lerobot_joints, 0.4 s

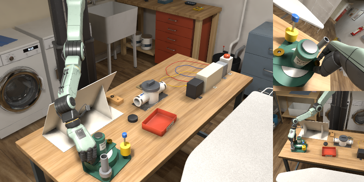R joints 29 39 41 25 -54 -47, 726 -265 923, -4 -1 -100, 99 13 -4, 12, tips 19 34 149, 20 79 151, 9 53 84, -14 50 76. Torso joints 831. Base. Camera 1600 -531 1819, -73 43 -53, 51 86 -1
{"j1.pos": 29.2, "j2.pos": 38.7, "j3.pos": 41.3, "j4.pos": 25.3, "j5.pos": -53.6, "j6.pos": -47.4, "grip.pos": 11, "thumb_x.pos": 19.1, "thumb_y.pos": 34.3, "thumb_z.pos": 148.8, "index_x.pos": 20.4, "index_y.pos": 78.5, "index_z.pos": 150.8, "middle_x.pos": 8.6, "middle_y.pos": 53.3, "middle_z.pos": 84.3, "ring_x.pos": -13.6, "ring_y.pos": 49.6, "ring_z.pos": 75.6, "t1.pos": 831.4, "forward.pos": 0.0, "left.pos": 0.0, "turn_left.pos": 0.0}

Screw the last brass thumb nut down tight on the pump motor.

{"j1.pos": 29.2, "j2.pos": 38.7, "j3.pos": 41.4, "j4.pos": 25.1, "j5.pos": -53.7, "j6.pos": -47.2, "grip.pos": 6, "thumb_x.pos": 1.4, "thumb_y.pos": 40.0, "thumb_z.pos": 148.8, "index_x.pos": 38.1, "index_y.pos": 72.2, "index_z.pos": 150.9, "middle_x.pos": 8.6, "middle_y.pos": 53.3, "middle_z.pos": 84.4, "ring_x.pos": -13.6, "ring_y.pos": 49.6, "ring_z.pos": 75.7, "t1.pos": 831.4, "forward.pos": 0.1, "left.pos": 0.0, "turn_left.pos": 0.0}
